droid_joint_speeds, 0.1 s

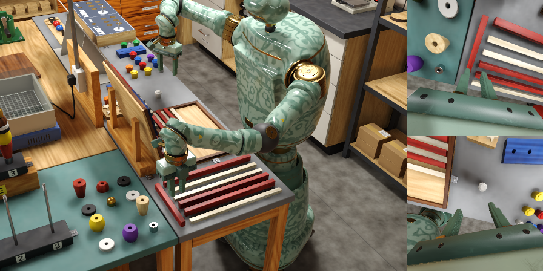R joints 114 69 -88 131 143 -120 75, 382 -279 129, 0 0 -100, 49 -87 0, 60. L joints 87 31 -46 53 113 -142 -18, 640 351 83, -2 -1 -100, -100 -9 2, 24. Torso joints 248. Base. Camera 1143 1408 1101, -40 -72 -57, -88 47 3

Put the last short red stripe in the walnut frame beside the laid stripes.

[0.24, 0.42, -0.07, -0.06, 0.24, -0.25, 0.45, 0.46, -0.06, -0.17, 0.09, -0.33, -0.47, 0.34, -0.66, 0.78, 0.000, 0.000, 0.000, 0.00]
